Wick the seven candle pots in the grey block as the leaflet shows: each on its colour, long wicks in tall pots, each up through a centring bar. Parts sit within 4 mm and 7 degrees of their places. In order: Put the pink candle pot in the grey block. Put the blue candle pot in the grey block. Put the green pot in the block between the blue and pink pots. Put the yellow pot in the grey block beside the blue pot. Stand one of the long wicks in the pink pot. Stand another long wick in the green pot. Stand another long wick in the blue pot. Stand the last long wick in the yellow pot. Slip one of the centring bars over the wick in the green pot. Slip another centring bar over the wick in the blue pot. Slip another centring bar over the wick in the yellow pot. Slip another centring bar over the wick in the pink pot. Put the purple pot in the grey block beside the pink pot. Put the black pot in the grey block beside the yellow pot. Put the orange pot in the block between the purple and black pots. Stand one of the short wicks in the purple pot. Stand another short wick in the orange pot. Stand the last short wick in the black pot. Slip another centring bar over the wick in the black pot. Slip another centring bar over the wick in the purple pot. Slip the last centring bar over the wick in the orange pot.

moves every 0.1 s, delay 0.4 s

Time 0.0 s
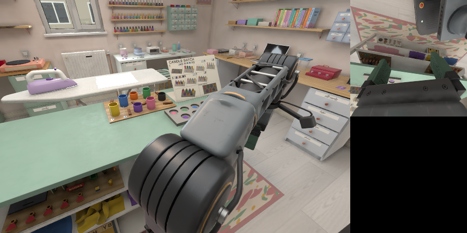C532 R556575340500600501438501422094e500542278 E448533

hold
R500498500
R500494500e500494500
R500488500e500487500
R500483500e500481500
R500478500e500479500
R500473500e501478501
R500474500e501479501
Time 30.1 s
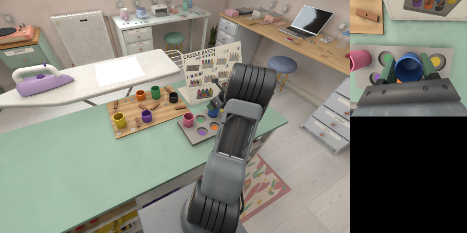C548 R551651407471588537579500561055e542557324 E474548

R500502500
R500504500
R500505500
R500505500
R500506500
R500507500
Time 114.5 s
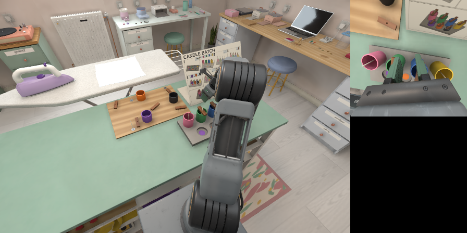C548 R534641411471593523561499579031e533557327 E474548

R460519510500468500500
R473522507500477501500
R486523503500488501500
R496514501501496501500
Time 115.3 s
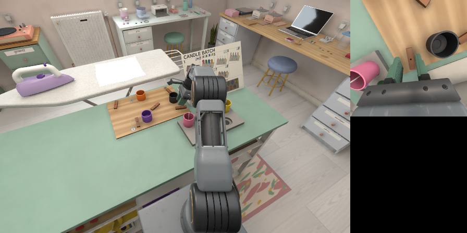C548 R505657418463593493482501598031e523578344 E474548

R500509500
R500517501500501499500
R500521501
R500518500500501500500
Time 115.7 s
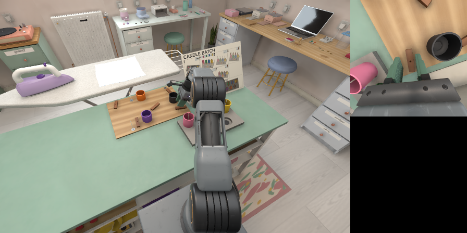C548 R505657418463593493482500598031e524578344 E474548

R499511499
R500504500500500500500
hold
R501500500500500500477
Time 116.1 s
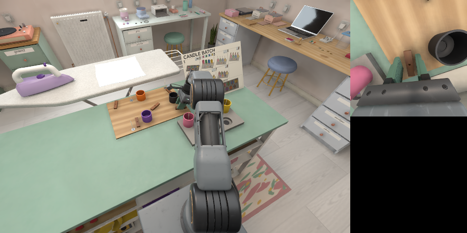C548 R505665418463593494483500599031e523581346 E474548

hold
hold
hold
hold
hold
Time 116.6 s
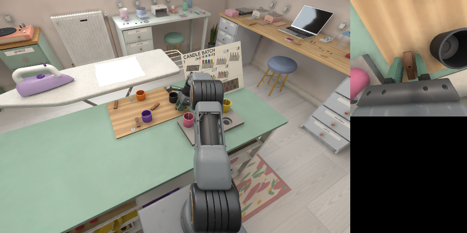C548 R505666418463593494483500599031e524582346 E474548

hold
hold
R501487500500499500500
R504475500500496500500
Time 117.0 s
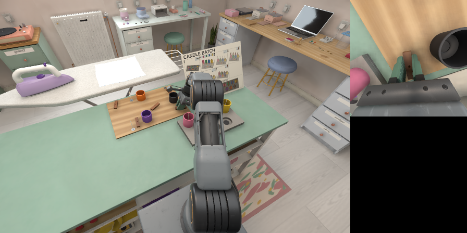C548 R505666418463593494483500599017e524582346 E474548

R517468498500486500500
R530470496500476500500
R540475494499469500500
R543481494499466500500
R544484494499464501500
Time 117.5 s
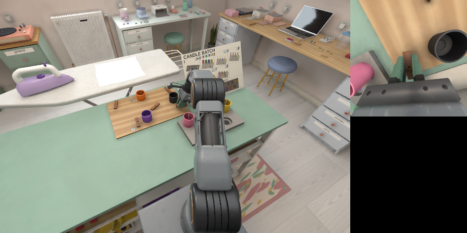C548 R508657418464593491474500597017e525579345 E474548

R544484494499464500500
R544484494500465500500
R544484495500464500500
R545484495500464500500
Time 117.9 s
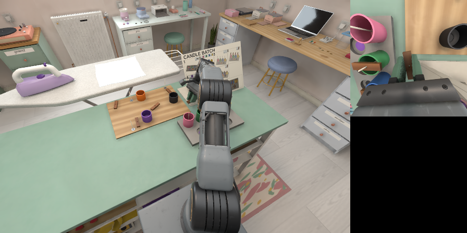C548 R526648415472593475432500573017e531583346 E474548

R545485495499464500500
R545484496499465500500
R545485496500465500500
R545488496500465499500
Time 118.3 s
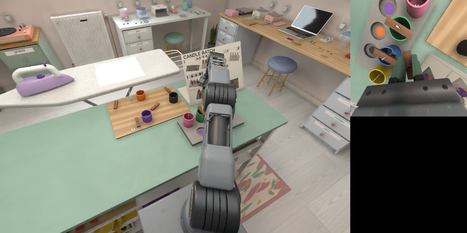C548 R545641413489593465404499529017e536588347 E474548

R542494497500467499500
R528507499500477500500
R513517499500489500500
R504514500500496499500
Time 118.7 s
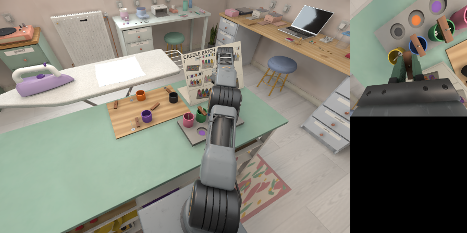C548 R564635411508593464403500478017e541589347 E474548

R500505501
hold
R500500500
hold
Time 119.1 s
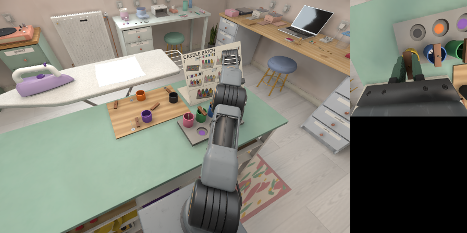C548 R572639410516593466410500457017e542588346 E474548

hold
hold
R500501499
R499502498
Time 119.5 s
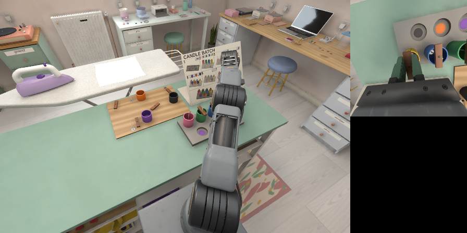C548 R572639411516593466410500457017e542588346 E474548

R499504498
R500506499
R500511500
R500514500
R500514500
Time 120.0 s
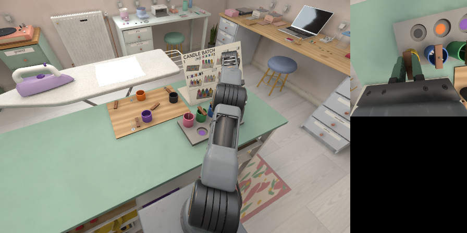C548 R572640410516593466410500457017e542586345 E474548

R500512500
R500509500
R500507500
hold
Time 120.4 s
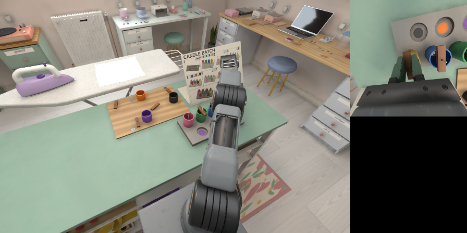C548 R572646410516593466410500457017e542588346 E474548

hold
hold
R500500500500500500510
R500500500500500500509
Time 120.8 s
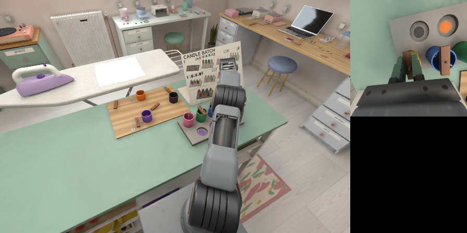C548 R572648410516593466410500457017e542589346 E474548

hold
hold
hold
hold
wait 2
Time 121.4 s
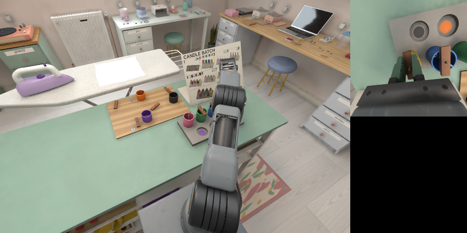C548 R572648410516593466410500457026e542589346 E474548

R500489500
R498477500500499500509
R487469501499493500500
R474470503498486499500
R459482505498478498500
R451496505497473498500
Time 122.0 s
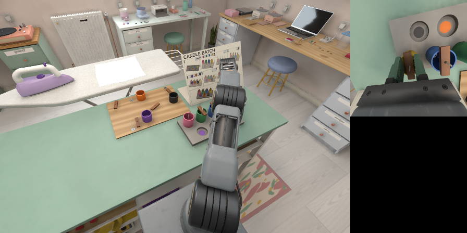C548 R572645410516593466410500457026e542587345 E474548

R447504505497471498500
R447506505497472497500
R447505505498472497500
R447505507498471497500
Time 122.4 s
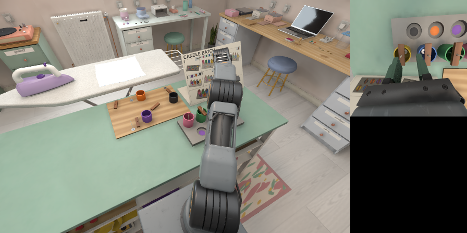C548 R559636411526592469423500436035e532578344 E474548

R447505507499471497500
R447505507499471496500
R447505507499472496500
R446505507500472496500
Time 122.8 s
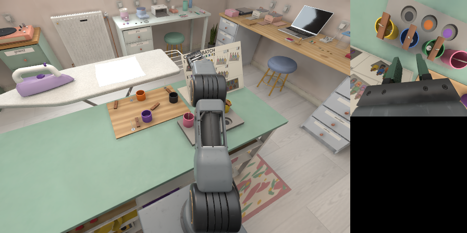C548 R536638414541589480456500410035e518574341 E474548

R446505507500471497500
R445505507501471497500
R445505508501471497500
R445505508501471497500
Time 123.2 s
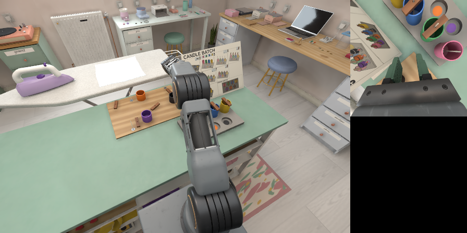C548 R513640417551586499498500400035e506573339 E474548

R444505508502471497500
R444505507503472497500
R443505507503472498500
R444506507503471498500
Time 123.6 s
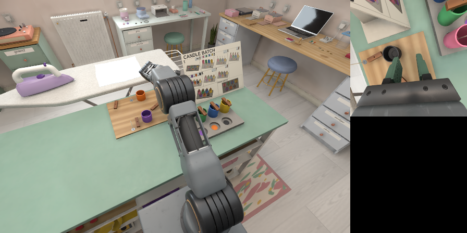C548 R489642420551583522540500409035e495574336 E474548

R443505508503471498500
R443505507503471498500
R442505507504471499500
R443505507504471500500
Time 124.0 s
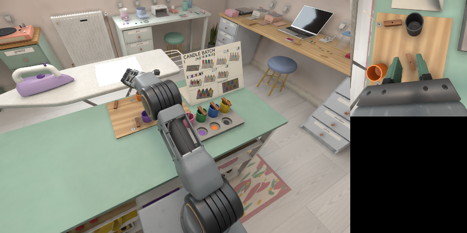C548 R465645423540580545575500433035e486577333 E474548

R442505506504471501500
R442505506504471501500
R443507506504472501500
R447511505504474501500
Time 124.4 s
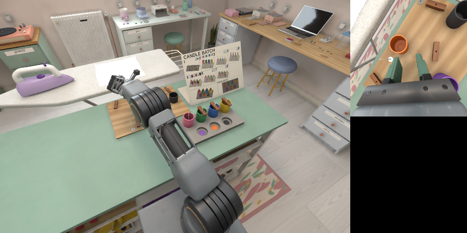C548 R437647427516575564597499476035e479584332 E474548

R464517503503482501500
R483519502501491501500
R495513502
hold
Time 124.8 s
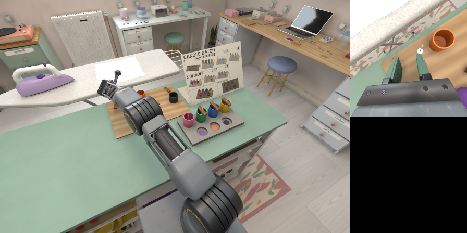C548 R415649429492572569599500512035e473596332 E474548

hold
hold
hold
R500509498
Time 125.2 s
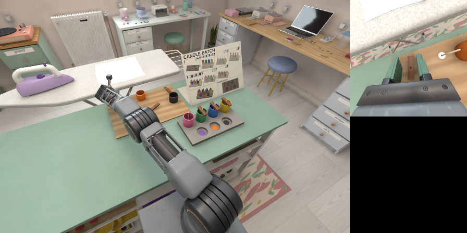C548 R408656429483571568597500525035e472603333 E474548

R500518497
R500522497
R500518499
R500511500
hold
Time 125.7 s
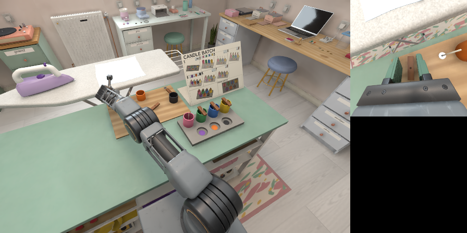C548 R408658429483571568597500525035e471604333 E474548

hold
R500500500500500500473
hold
hold
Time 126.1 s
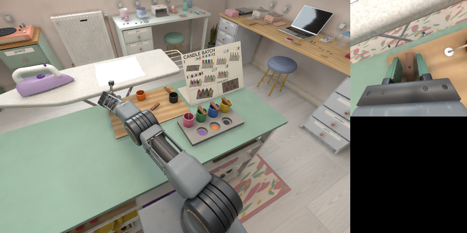C548 R408664428483571568597500525035e471607334 E474548

hold
R501500500
hold
hold
hold
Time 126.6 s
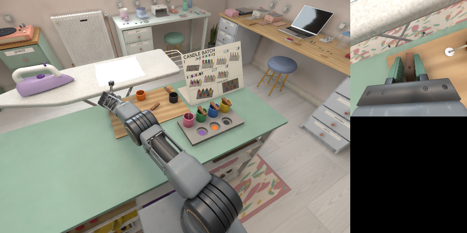C548 R408664428482571568597500525018e471607334 E474548

R501487500
R505474499500503500500
R520469494500514500500
R536475489500526500500
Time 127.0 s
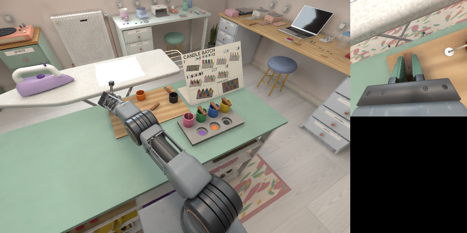C548 R408664428482571568597500525017e471607334 E474548

R546481486500533499500
R550486485500536499500
R551489484500537499500
R551489483500537499500
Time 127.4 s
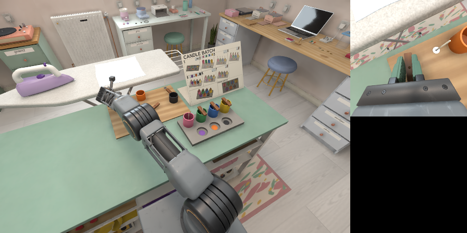C548 R416654426496571570600501506017e473593331 E474548

R552490482500537499500
R551490482500537499500
R550490481500537499500
R549490481500537500500
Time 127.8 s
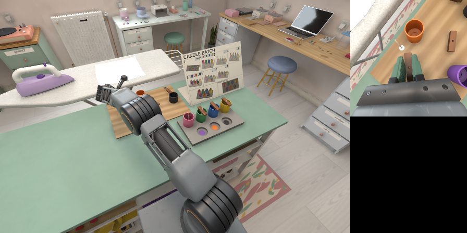C548 R437648419532571563589500455017e475584329 E474548

R549490480500537500500
R549490480500537499500
R547490480499537499500
R546490480499537500500
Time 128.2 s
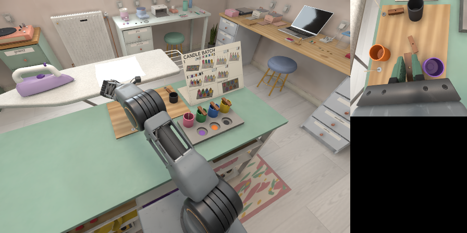C548 R458644411559571538554501416017e479580330 E474548

R546490479500536500500
R546490479500536500500
R545490480499537500500
R544490480499537500500
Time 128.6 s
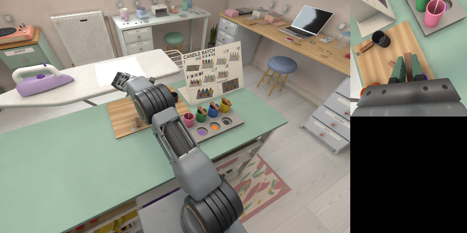C548 R478640402570571502503500400017e486578334 E474548

R543490480499537500500
R543490481500536500500
R542494482500536500500
R538499483499534500500
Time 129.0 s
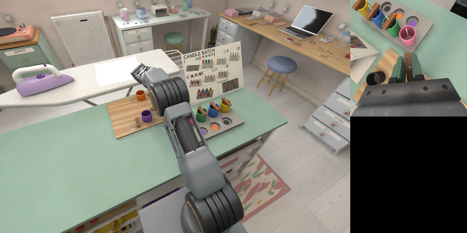C548 R497635393562571466452500412017e498573336 E474548

R525510489499523500500
R512519495500510500500
R502515498
hold
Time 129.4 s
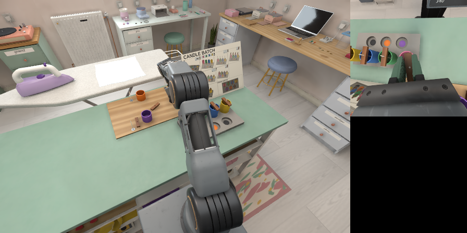C548 R515633386536571440414500448017e511569338 E474548

R500500500500500500500
hold
hold
hold
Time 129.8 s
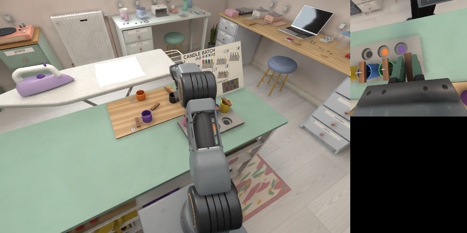C548 R518638384531571437410500456017e514570339 E474548

hold
R500502499
R500504498
R500506498
R500507500
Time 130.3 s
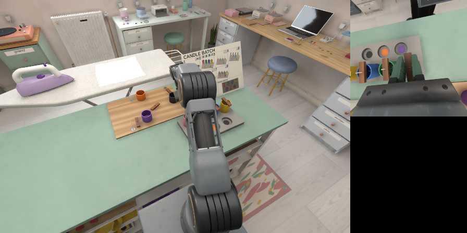C548 R518638384531571436410500456017e514570339 E474548

R500511500
R500513500
R500514500
R500512500
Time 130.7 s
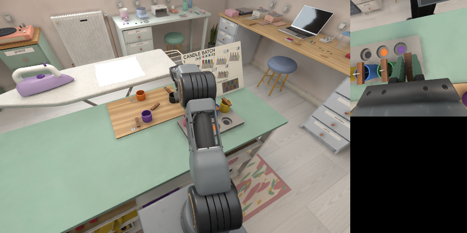C548 R518641384531571436410500456017e514571339 E474548

R500509500
R500507500
hold
hold
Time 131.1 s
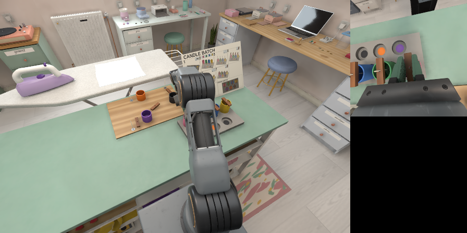C548 R518646384531571436410500456017e514573341 E474548

R500501500500500500510
R500501500500500500509
hold
hold
hold
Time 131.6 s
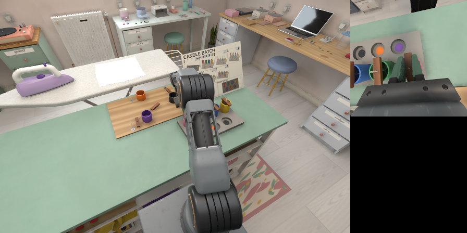C548 R518648384531571436410500456017e514574341 E474548

hold
hold
hold
R500488500
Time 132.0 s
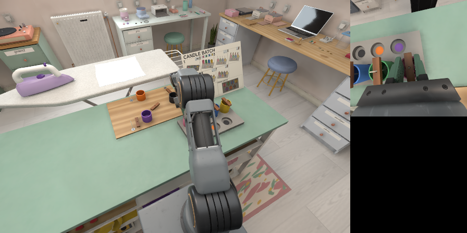C548 R518648384531571436410500456026e514574341 E474548

R498476500500502500500
R484471502502508500500
R468475506504515501540
R454488508506522502540
R445503509508527502540
R441511510508529501540
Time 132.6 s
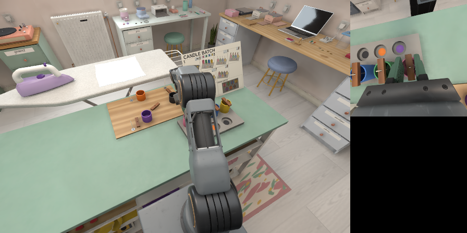C548 R515640384527572436408500461026e513571340 E474548

R440512510508529500540
R441512510509529499538
R441512511509529499500
R443514511508529498500
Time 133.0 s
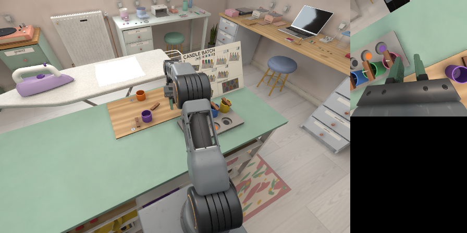C548 R493638388503579438400500496034e509574340 E474548

R448517511507527498500
R464520508506519498500
R481522504503510499500
R493516501501504500500
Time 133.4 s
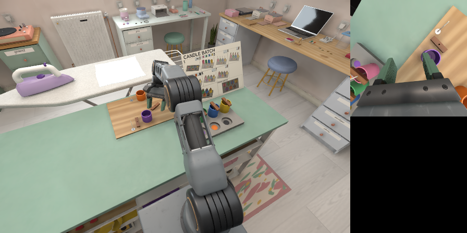C548 R468643393482586452407501537070e502576340 E474548

hold
hold
hold
hold
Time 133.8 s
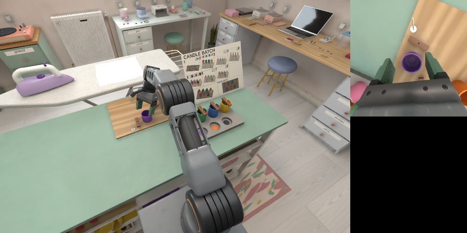C548 R458651395475588460416501554072e499579340 E474548

R500511501
R501521502
R501526502
R500522501
R500514500
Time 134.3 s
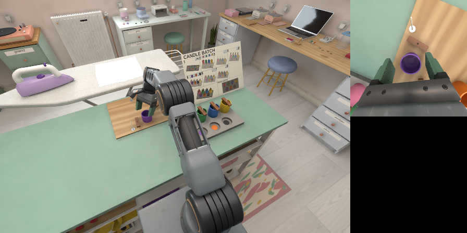C548 R458652395475588460416500554072e499580341 E474548

hold
hold
R500500500500500500474
hold
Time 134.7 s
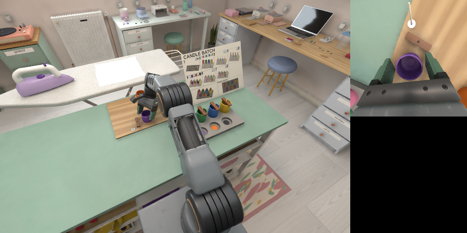C548 R458662395475588460416500554072e498584343 E474548

hold
hold
hold
hold
